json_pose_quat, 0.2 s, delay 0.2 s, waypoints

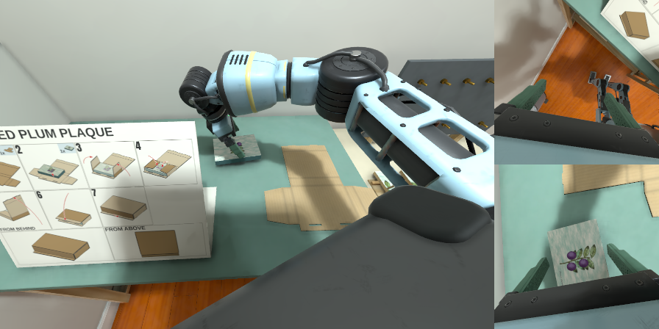R 598 -196 903, -4 -43 -90, -96 26 -8, 110. L 293 420 1075, 0 0 -100, 0 -100 0, 110. Base. Head -26 49. Camera 194 -34 1280, 59 -29 -75, -44 -90 0
{"right": {"position": [0.598, -0.196, 0.903], "rotation": [0.149, 0.587, -0.779, 0.162], "gripper": 0.110}, "left": {"position": [0.293, 0.420, 1.075], "rotation": [0.000, -1.000, 0.000, -0.001], "gripper": 0.110}, "base": [0.000, 0.000, 0.000], "head": [-0.451, 0.851]}

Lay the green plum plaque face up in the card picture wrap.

{"right": {"position": [0.602, -0.198, 0.893], "rotation": [0.143, 0.586, -0.780, 0.166]}, "base": [0.000, 0.000, -0.001]}
